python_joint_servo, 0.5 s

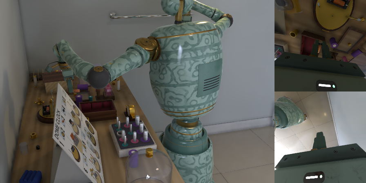R joints 122 75 -82 114 -131 145 -74, 424 -374 1032, -1 1 -100, 86 -52 -1, 0. L joints 129 112 -104 113 137 -129 120, 306 545 894, -2 -9 -100, 95 -32 1, 13. Torso joints 212. Base. Camera -939 1105 1493, 71 -56 -42, -62 -79 1
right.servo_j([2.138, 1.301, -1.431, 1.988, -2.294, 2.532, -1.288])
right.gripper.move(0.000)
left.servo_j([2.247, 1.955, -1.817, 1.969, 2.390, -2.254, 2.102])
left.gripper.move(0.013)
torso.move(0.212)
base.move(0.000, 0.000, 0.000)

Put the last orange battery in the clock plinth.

right.servo_j([2.127, 1.302, -1.430, 1.988, -2.291, 2.522, -1.282])
left.servo_j([2.430, 1.823, -2.030, 1.759, 2.241, -2.187, 1.346])
left.gripper.move(0.000)
torso.move(0.215)
